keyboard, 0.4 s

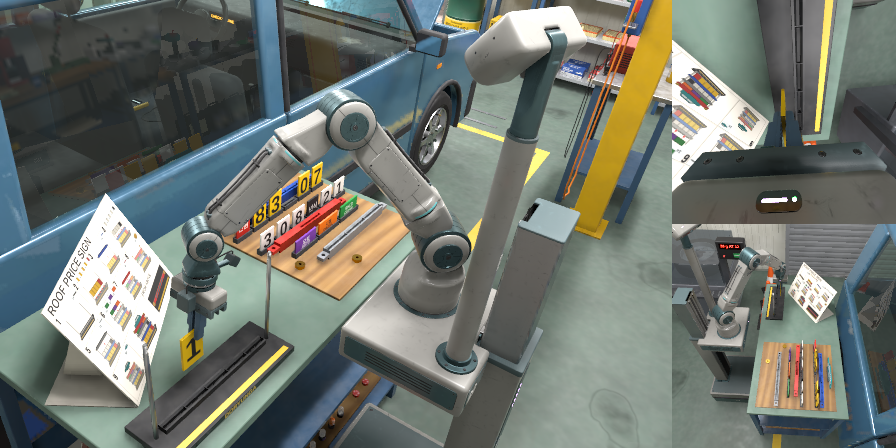R -208 899 883, -7 99 -11, 84 0 -55, 5. Base. Camera 1905, 5 56 82, 100 -9 0

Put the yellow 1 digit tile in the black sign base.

> a16 f26 s79 x5
